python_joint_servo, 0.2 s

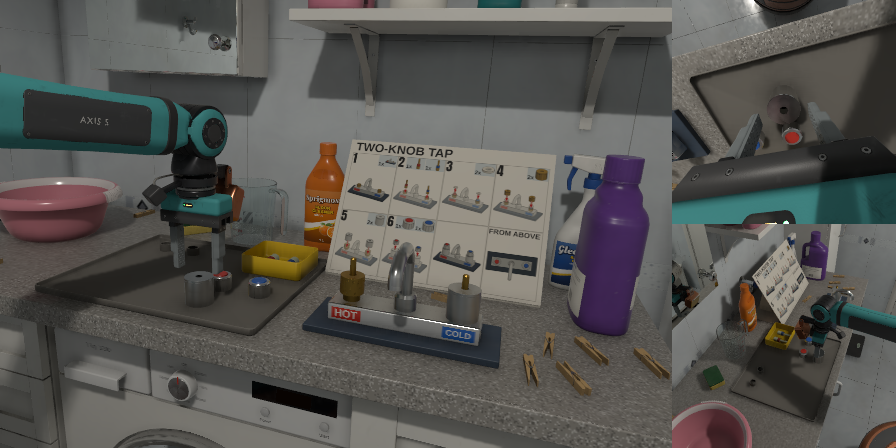R joints 8 -4 102 0 83 -13, 606 -81 76, 0 0 -100, -9 100 0, 65. Camera -70 -622 381, 89 38 -26, 40 -91 4
arm.servo_j([0.147, -0.078, 1.776, -0.001, 1.440, -0.234])
arm.gripper.move(0.065)

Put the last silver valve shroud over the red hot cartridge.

arm.servo_j([0.148, -0.078, 1.785, -0.001, 1.431, -0.234])
